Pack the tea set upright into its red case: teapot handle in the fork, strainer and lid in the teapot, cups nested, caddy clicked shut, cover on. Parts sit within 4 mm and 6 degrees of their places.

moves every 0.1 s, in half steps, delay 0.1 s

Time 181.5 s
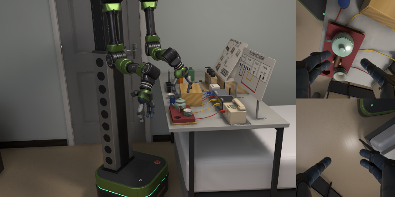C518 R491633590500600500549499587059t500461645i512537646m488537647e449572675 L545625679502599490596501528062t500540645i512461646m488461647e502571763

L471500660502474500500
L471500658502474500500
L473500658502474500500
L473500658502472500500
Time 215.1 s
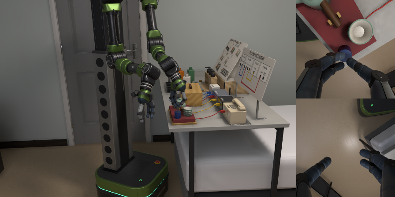C518 R491633589500600501549499587059t500461645i512537646m488537647e449572675 L538629637500600500579500438015t500517645i512485646m488485646e507562733

L539440633500474500500
L543462644502472500500
L544476650502472500500
L545488652502472500500
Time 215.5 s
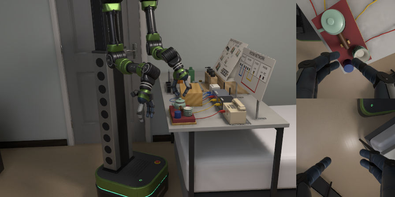C518 R491633590500600500549499587059t500461645i512537646m488537647e449572675 L544622658500600499586500450024t500521645i512480646m488480646e505568750

L545494654502472500500
L545496654502472500500
L545498654502472500500
L545498654500472500500
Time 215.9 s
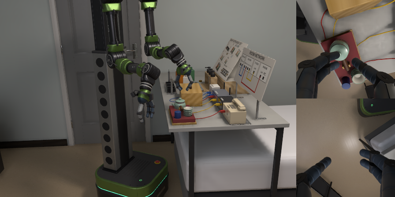C518 R491633590500600500549499587059t500461645i512537646m488537647e449572675 L552621684500600500594500465024t500521645i512480646m488480646e502571767

L545500652500472500500
L545500652500472500500
L545500652502472500500
L545500652502472500500
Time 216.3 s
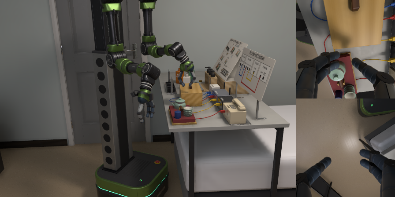C518 R491633590500600500549500587059t500461645i512537646m488537647e449572675 L558621704499600499597500477024t500521645i512480646m488480646e495571781

L542498649502472500500
L538500637502474500500
L532498616502478498500
L523500579
